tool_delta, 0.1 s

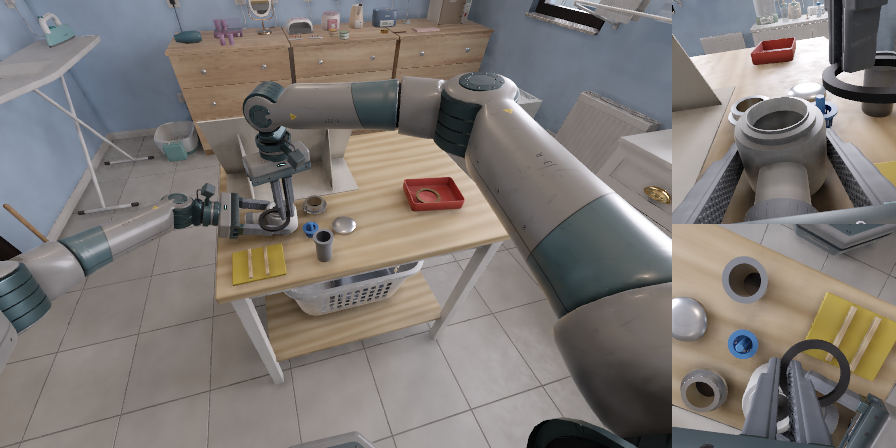R -121 479 500, 0 100 0, -87 0 -49, 10. L -150 564 563, 91 34 23, 25 0 -97, 83. Camera 593, 0 72 69, 100 0 0

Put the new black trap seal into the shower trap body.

R439465496500500491490 L500500500500500500490
